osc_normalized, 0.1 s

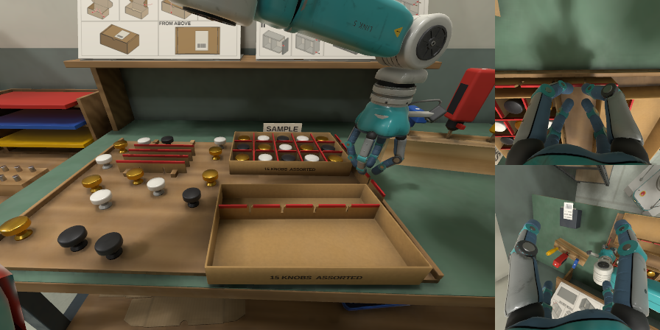R 496 -43 449, 24 -34 -91, 4 94 -34, 126, tips 0 -73 123, 72 0 123, 0 72 123, -72 0 123. L 575 73 62, 0 -1 -100, -18 -98 1, 21, tips 0 17 123, 18 0 123, 0 -17 123, -18 0 123. Base. Head 37 32. Camera 148 54 285, 68 51 -53, 60 -80 0

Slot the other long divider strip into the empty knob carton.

[0.000, 0.000, 0.000, 0.000, 0.000, 0.000, -1.00, 0.000, 0.000, 0.000, 0.000, 0.000, 0.000, 0.000, 0.000, 0.000, 0.000, 0.000, 0.000, 0.008, -0.010, -0.045, 0.004, -0.002, 0.007, 0.66, 0.000, 0.000, 0.000, 0.000, 0.000, 0.000, 0.000, 0.000, 0.000, 0.000, 0.000, 0.000, 0.000, 0.000, 0.000, 0.000, 0.000]
